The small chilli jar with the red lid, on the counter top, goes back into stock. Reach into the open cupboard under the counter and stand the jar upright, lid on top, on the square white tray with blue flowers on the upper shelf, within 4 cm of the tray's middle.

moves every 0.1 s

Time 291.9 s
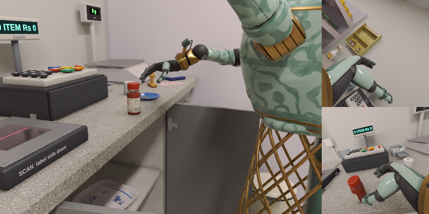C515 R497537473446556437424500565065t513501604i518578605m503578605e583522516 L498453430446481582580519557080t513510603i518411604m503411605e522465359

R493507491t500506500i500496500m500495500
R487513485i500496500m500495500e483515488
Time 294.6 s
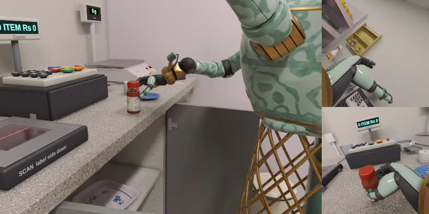C515 R485547460446556437424500565036t512517604i518565605m503565605e570532505 L497453430446481582580519557080t513510603i518411604m503411605e522465359

R511482486
R519486475e495506492
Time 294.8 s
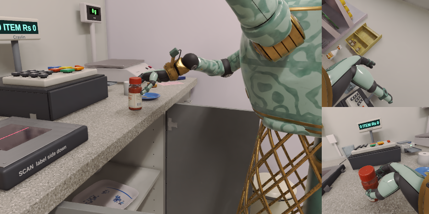C515 R487543456446556438425500566035t512517604i518565605m503564605e569531505 L497453430446481582580519557080t513510603i518411604m503411605e522465359

R526494465500501500500
R529502461
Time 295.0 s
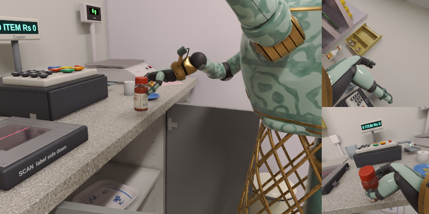C515 R493542448445556438425500566035t512517604i518565605m503564605e568534502 L498453430446481582580519557080t513510603i518411604m503411605e522465359

R529508461499501501500
R528511463e500521474
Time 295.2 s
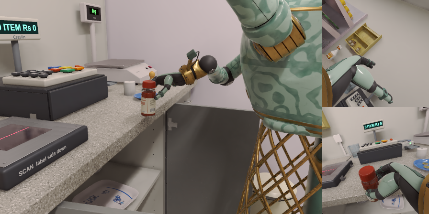C515 R499545439444555438426500567035t512517604i518565605m503564605e567538497 L498453430446481582580519557080t513510603i518411604m503411605e522465359

R526511466500501500500
R521508475
